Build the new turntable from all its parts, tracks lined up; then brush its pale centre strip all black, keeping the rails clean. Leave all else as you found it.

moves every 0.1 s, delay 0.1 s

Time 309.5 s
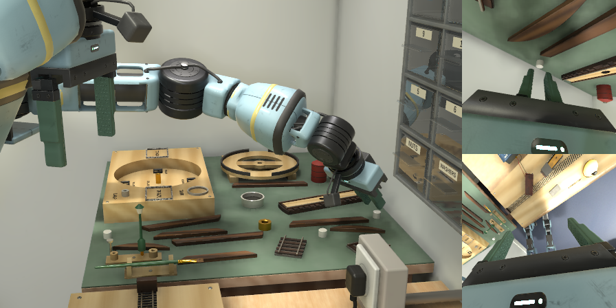C518 R459552415500600500477500403110e431532352 L576621535551575542438499578022e477560538

L501501500
L500500500500500500500
hold
L500500500
hold
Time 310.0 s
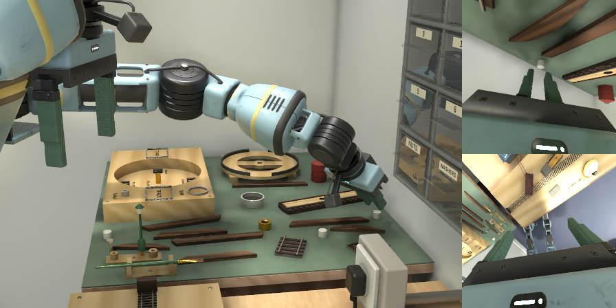C518 R459552415500600500477500403110e431532352 L576621535552575542438499579022e477560538

L500502501
L500508501
L500514502
L500516501500501501500
L500513500
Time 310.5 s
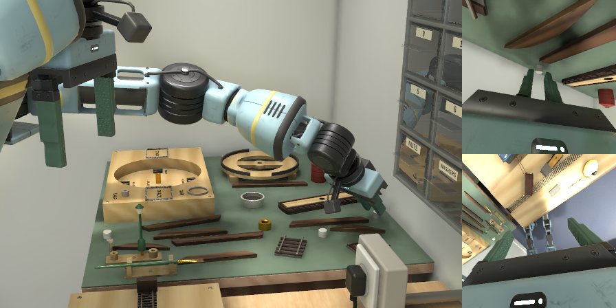C518 R459552415500600500477500403110e431532352 L576625536552575542438499579022e477562537

L499507500500500500500
L500502500
hold
L500500500500500500490
hold
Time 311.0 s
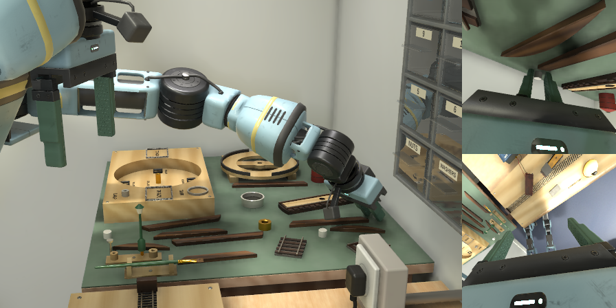C518 R459552415500600500477500403110e431532352 L576628536552575541439499579022e477564536

hold
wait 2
L500497500500500500496
L500493500
L500491500
L500492500
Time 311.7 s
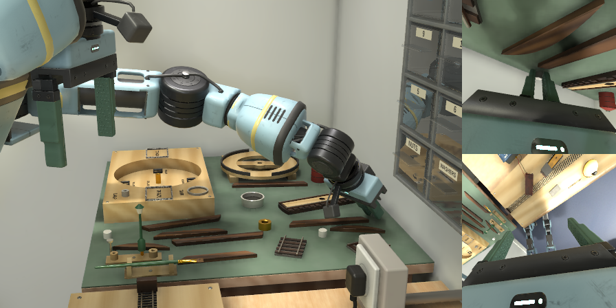C518 R459552415500600500477500403110e431532352 L576626536552575541439499579015e477563537

hold
L500499500
hold
hold
L492493502498501503500
L483485504495503506500e494480528
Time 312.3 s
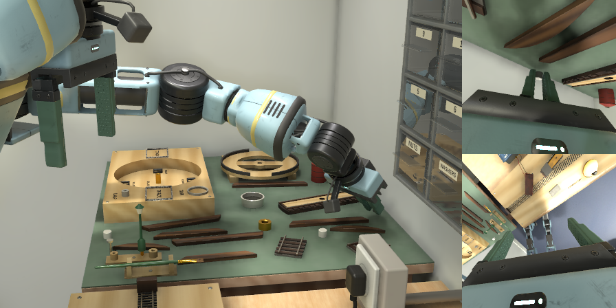C518 R459552415500600500477500403110e431532352 L576624536552575541439499579015e477562538

L469478509492504510500
L457477512491505513500
L450482514490506515500
L447490514490506516500e475488546
L446496515491506515500e473492542
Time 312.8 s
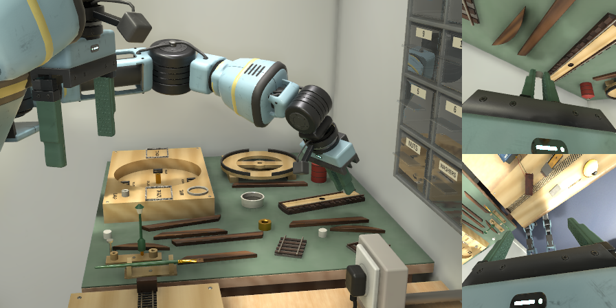C518 R459552415500600500477500403110e431532352 L558615540539588526445499584015e469552560

L445498515492506515500e471497539
L444498515492506515500e470499536
L443500516492506516500
L444499516492506516500
L444498516492506517500
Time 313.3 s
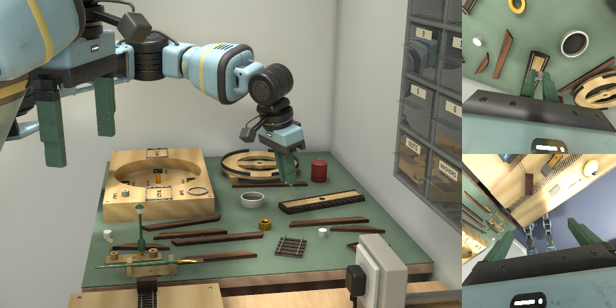C518 R459552415500600500477500403110e431532352 L525613549513599507456500590015e449551584

L444498517493506517500
L444498517494506516500
L444498517494506516500
L444497517494506517500
L443497517495506517500
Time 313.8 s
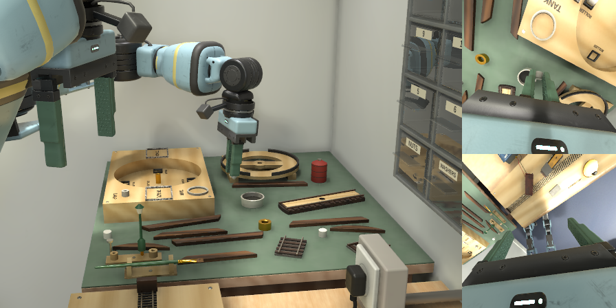C518 R459552415500600500477500403110e431532352 L498612556487599495465500594015e436553593

L443497517495506517500
L444496517495506517500
L444496518496506517500
Re500500499 L444497518497506518500e470509509
L444499518497505518500
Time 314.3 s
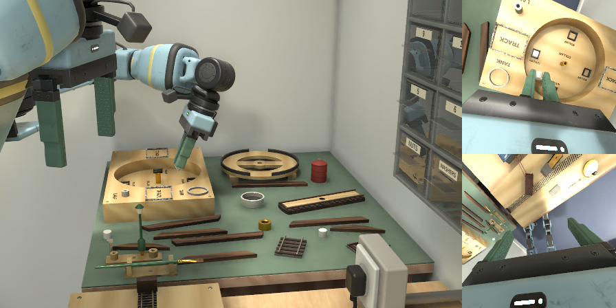C518 R459552415500600500477500403110e431532352 L467610565458590489476500597015e419557600

L448506517497505517500
L452514516497506516500e479496505
Re499498499 L465516512498505513500e488491502
Re499500499 L478515508499503509500e496492501
L489512505500501505500e500496500
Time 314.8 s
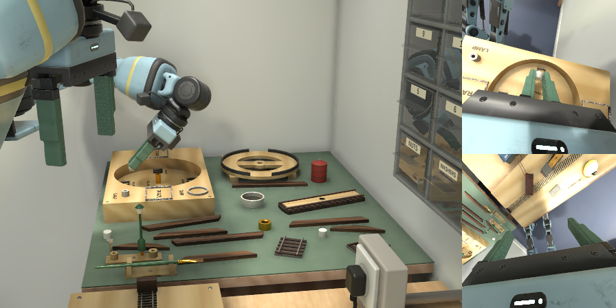C518 R459552415500600500477500403110e431532352 L441614573432573490485500599015e407558603

L494507502500501502500
L498504501
L498503501500500501500
hold
hold
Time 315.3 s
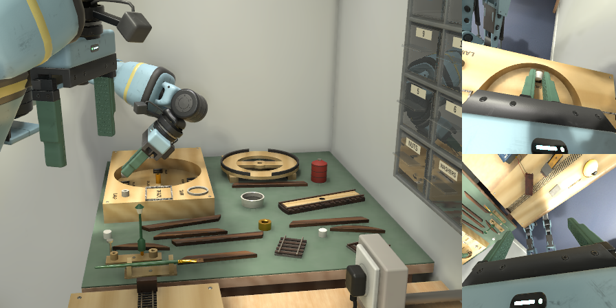C518 R459552415500600500477500403110e431532352 L437618575428569490487500599015e407556603

hold
L500504499
L500509499
L500509499499499500500
L501506499
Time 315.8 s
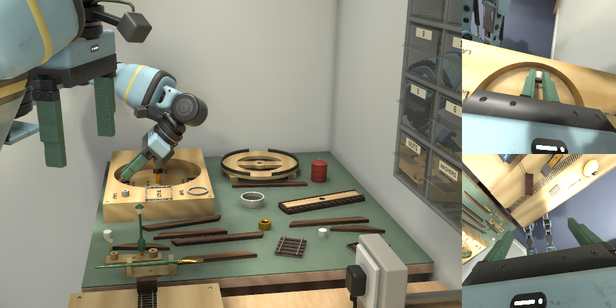C518 R459552415500600500477500403110e431532352 L437620574428569490487500599015e407557603

L500504500500500500500
L500503500500500500510
L500501500500500500507
hold
L500500500
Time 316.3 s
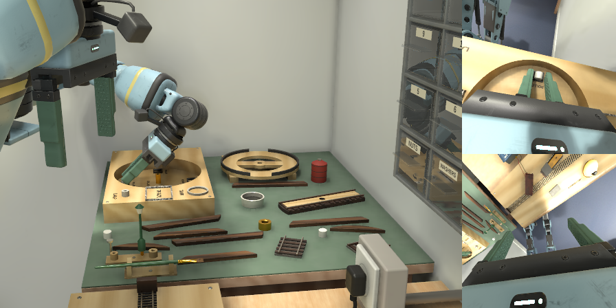C518 R459552415500600500477500403110e431532352 L437622574428569490486501599022e408557602

hold
hold
L500495500
L501488499500500499500
L509482495501500495500
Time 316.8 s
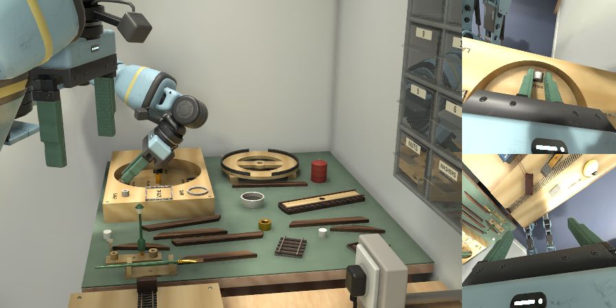C518 R459552415500600500477500403110e431532352 L437620574428569490486501599022e408557602

L518479489502500490500
L528480484502500485500
L535483480502500482500
L540490477502500482500
L544497474502500482500
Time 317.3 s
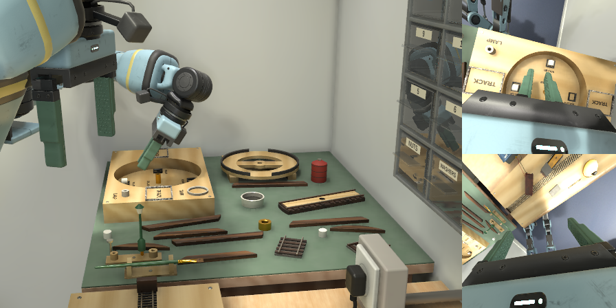C518 R459552415500600500477500403110e431532352 L451610566447585493486500599022e409556602

L546502473502500482500
L547504473502500481500
L547505473502500481500
L547505472502500481500
L548504473502500481500
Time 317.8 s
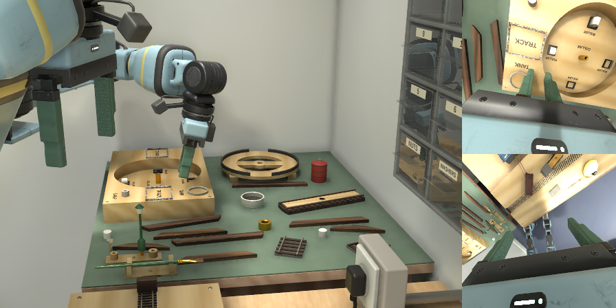C518 R459552415500600500477500403110e431532352 L476612552479598497487500599022e423556599

L548504473502500481500
L547504473503499482500e528498487
L547503473503499481500e527497485
L548502473502500481500e526498484
L547503473502500481500
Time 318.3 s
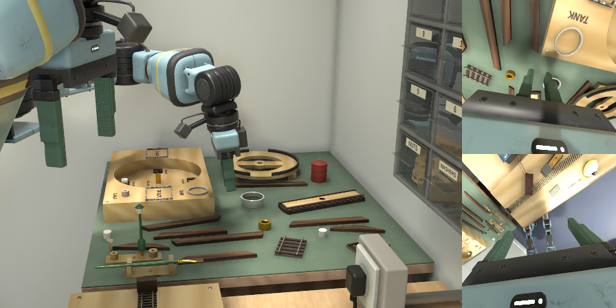C518 R459552415500600500477500403110e431532352 L502614537513599502486500599022e439555591

L548502474503500481500
L547502473503500481500
L547503473502500481500
L546505474502500481503e525505475
L543508477503500482500e523506475
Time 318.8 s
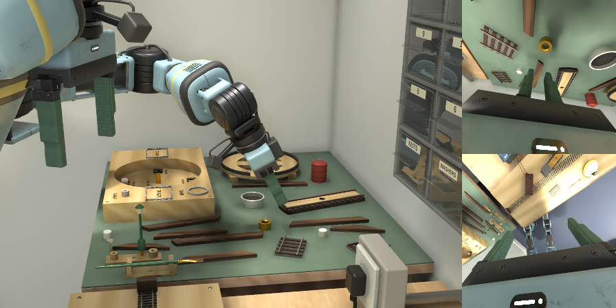C518 R459552415500600500477500403110e431532352 L528615523546589506486500599022e453558580

L538510479502500484500e520510476
L527512485502500488500e514510482
L516510492501500493500
L508507497501500496500
L504504499
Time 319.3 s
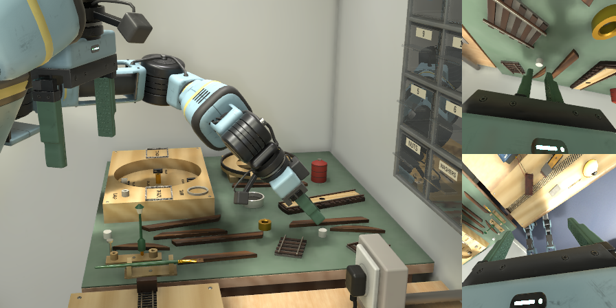C518 R459552415500600500477500403110e431532352 L544620514564576509487500599025e463562569

L502503500500500499500
L502502500
hold
hold
hold
L500508501
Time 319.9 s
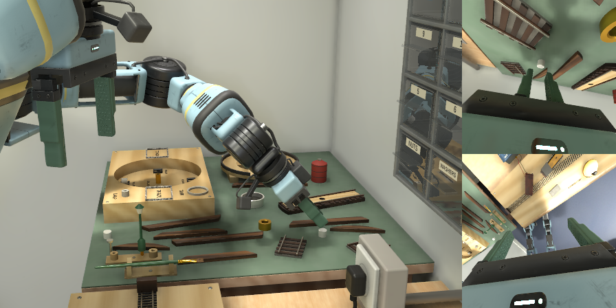C518 R459552415500600500477500403110e431532352 L544621514565575509487500599025e463562569

L501515502501500499500
L501517501
L500514500
hold
L500502500
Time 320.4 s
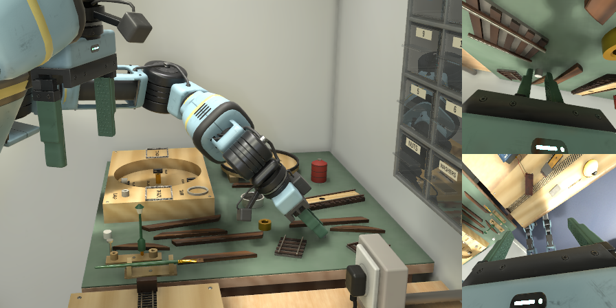C518 R459552415500600500477500403110e431532352 L545628514566575510487499599025e463566568

hold
L500500500500500500487
hold
hold
hold
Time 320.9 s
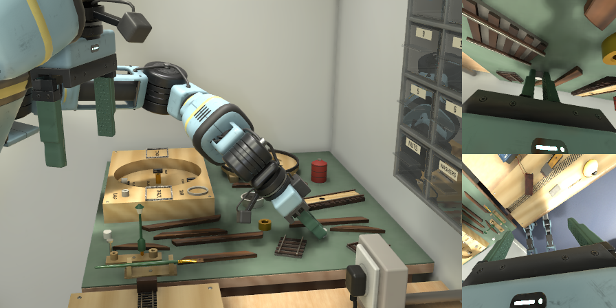C518 R459552415500600500477500403110e431532352 L545628514566575510487499599015e463566568

L500499500
L500495500500500500496
L500492500
L500492500
L500494500
hold
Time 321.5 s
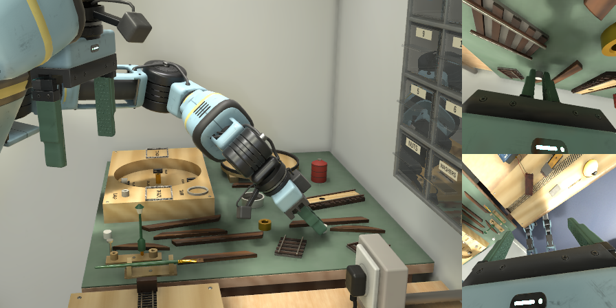C518 R459552415500600500477500403110e431532352 L545625514566575509487499599015e463565568

hold
hold
L496495503499503503500
L491488506499506506500
L485483511499510509500e488484517
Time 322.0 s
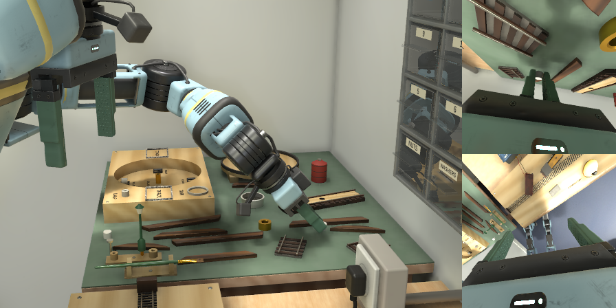C518 R459552415500600500477500403110e431532352 L544624514565576508488499599015e463564570

L479482515500512512500
L476484518500513513500
L474488519501514514500
L473492522502514514500
L471494523503514514500
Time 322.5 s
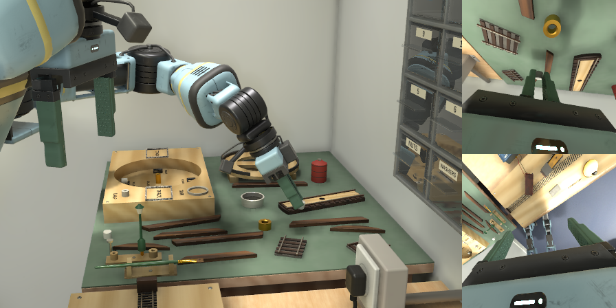C518 R459552415500600500477500403110e431532352 L533615523548588495510500599015e454557580

L470497524503514513500
L469499525504514513500
L469500526505514513500
L470499527505514513500
L470499527506513513500
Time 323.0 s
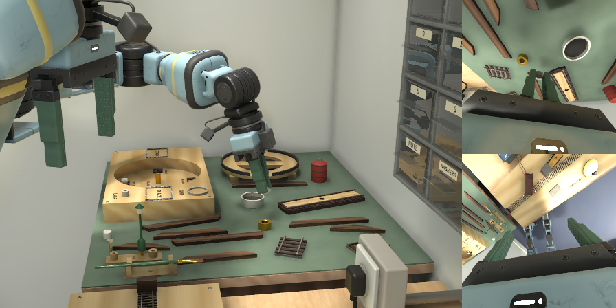C518 R459552415500600500477500403110e431532352 L516614536523597492536499593015e443555588

L470499527507513512500
L470499527507514512500
L469498528508514512500
L470498528509513511500
L470498528509513510500
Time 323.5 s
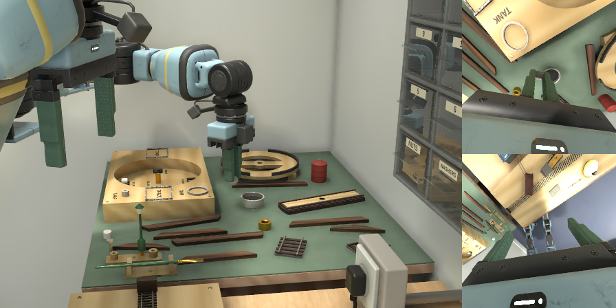C518 R459552415500600500477500403110e431532352 L499613550499600501559500581015e436555593

L470498528509514510500
L471497529510513510500
L472497529511513509500
L472498529511513508500
L471498529511514508500
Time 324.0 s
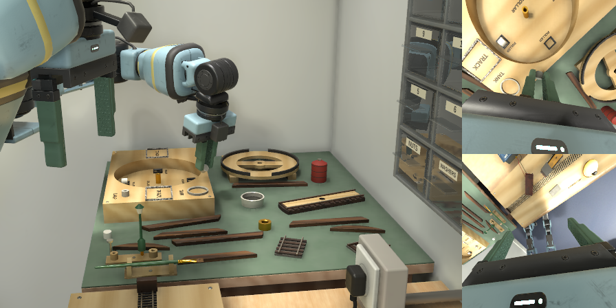C518 R459552415500600500477500403110e431532352 L483611566484597520577500563015e428556597

L471497529511514508500
L473496529512513507500
Re500500499 L473497529513513506500e477505507
L474500529513513505500
L476503527513513505500
